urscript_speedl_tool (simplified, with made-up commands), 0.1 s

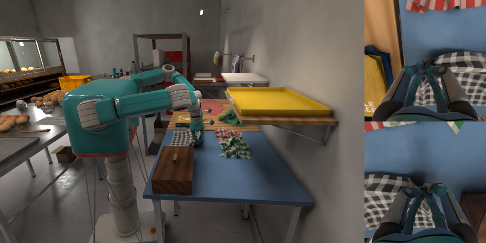R 87 513 961, 14 99 -2, -77 9 -63, 0, tips 0 -8 123, 10 0 123, 0 4 124, -10 0 122. L 102 512 1163, 13 99 -1, 66 -9 -75, 6, tips 0 8 123, 7 0 123, 0 -11 123, -8 0 124. Base. Camera 567, -1 38 93, 100 2 0

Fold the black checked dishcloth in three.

right: speedl(in_tool([0.015, -0.002, -0.065, 0.11, 0.15, -0.01]), a=5)
right: rq_move(255)
right: set_thumb([0.000, 0.000, 0.000])
right: set_index([0.000, 0.000, 0.000])
right: set_middle([0.000, 0.000, 0.000])
right: set_ring([0.000, 0.000, 0.000])
left: speedl(in_tool([0.011, 0.021, -0.060, -0.13, 0.18, 0.09]), a=5)
left: rq_move(255)
left: set_thumb([0.000, 0.000, 0.000])
left: set_index([0.000, 0.000, 0.000])
left: set_middle([0.000, 0.000, 0.000])
left: set_ring([0.000, 0.000, 0.000])
set_base([0.000, 0.000, 0.00])
